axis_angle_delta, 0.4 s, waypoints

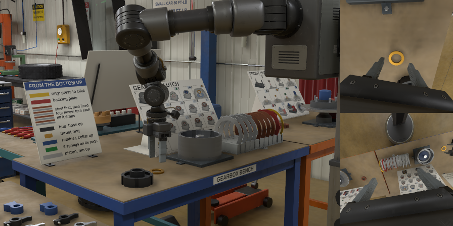R 355 -148 1356, 0 0 -100, 0 100 0, 110. L 421 360 875, 0 0 -100, -97 26 0, 64. Camera -720 1420 1268, 71 -69 -16, -70 -71 0

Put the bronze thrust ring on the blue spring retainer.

right position: 0.0 -0.2 0.0; rotation: 0.53 0.40 -0.74 0.1
left position: 0.1 0.3 -4.1; rotation: 0.55 -0.83 0.11 0.3
